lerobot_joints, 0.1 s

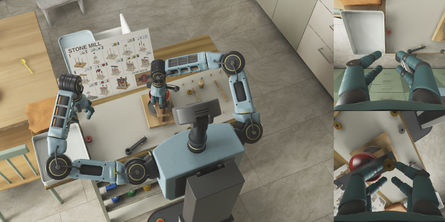R joints 131 10 -118 94 -49 72 101, 421 10 196, 0 0 -100, -83 55 0, 23, tips 18 -20 131, 19 19 131, -19 12 129, -19 -13 129. L joints 122 73 -91 103 -73 116 -55, 403 360 300, 0 -1 -100, 0 -100 1, 31, tips 19 23 131, 19 -24 131, -19 -24 131, -19 24 131. Torso joints 715. Base. Camera -532 362 1649, 51 -21 -83, -37 -93 1
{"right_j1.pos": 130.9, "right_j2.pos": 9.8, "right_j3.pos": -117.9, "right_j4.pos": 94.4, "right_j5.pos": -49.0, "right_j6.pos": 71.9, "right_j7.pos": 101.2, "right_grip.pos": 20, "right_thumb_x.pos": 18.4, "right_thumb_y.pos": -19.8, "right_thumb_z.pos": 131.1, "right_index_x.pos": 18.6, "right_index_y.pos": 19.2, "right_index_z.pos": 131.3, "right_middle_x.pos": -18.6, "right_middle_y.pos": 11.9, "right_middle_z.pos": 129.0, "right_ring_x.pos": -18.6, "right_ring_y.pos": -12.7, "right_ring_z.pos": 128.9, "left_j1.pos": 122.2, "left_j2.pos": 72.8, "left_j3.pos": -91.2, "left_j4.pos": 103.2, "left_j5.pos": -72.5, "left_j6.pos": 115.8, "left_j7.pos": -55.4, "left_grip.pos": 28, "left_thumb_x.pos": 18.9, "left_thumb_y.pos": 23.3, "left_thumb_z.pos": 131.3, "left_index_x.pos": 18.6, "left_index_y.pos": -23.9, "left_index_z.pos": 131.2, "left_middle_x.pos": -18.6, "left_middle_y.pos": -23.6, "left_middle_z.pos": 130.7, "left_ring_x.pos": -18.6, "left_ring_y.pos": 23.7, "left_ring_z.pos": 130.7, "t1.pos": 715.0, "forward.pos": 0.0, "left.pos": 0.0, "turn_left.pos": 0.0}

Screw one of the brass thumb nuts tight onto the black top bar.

{"right_j1.pos": 135.5, "right_j2.pos": 7.9, "right_j3.pos": -124.1, "right_j4.pos": 94.1, "right_j5.pos": -43.1, "right_j6.pos": 68.6, "right_j7.pos": 132.9, "right_grip.pos": 7, "right_thumb_x.pos": 18.4, "right_thumb_y.pos": -12.2, "right_thumb_z.pos": 128.5, "right_index_x.pos": 18.6, "right_index_y.pos": 7.8, "right_index_z.pos": 126.8, "right_middle_x.pos": -18.6, "right_middle_y.pos": 8.8, "right_middle_z.pos": 127.5, "right_ring_x.pos": -18.6, "right_ring_y.pos": -9.7, "right_ring_z.pos": 127.4, "left_j1.pos": 122.2, "left_j2.pos": 72.8, "left_j3.pos": -91.3, "left_j4.pos": 103.3, "left_j5.pos": -72.5, "left_j6.pos": 115.8, "left_j7.pos": -55.4, "left_grip.pos": 28, "left_thumb_x.pos": 18.9, "left_thumb_y.pos": 23.5, "left_thumb_z.pos": 131.3, "left_index_x.pos": 18.6, "left_index_y.pos": -24.3, "left_index_z.pos": 131.3, "left_middle_x.pos": -18.6, "left_middle_y.pos": -23.9, "left_middle_z.pos": 130.8, "left_ring_x.pos": -18.6, "left_ring_y.pos": 24.1, "left_ring_z.pos": 130.8, "t1.pos": 715.1, "forward.pos": 0.0, "left.pos": 0.0, "turn_left.pos": 0.0}
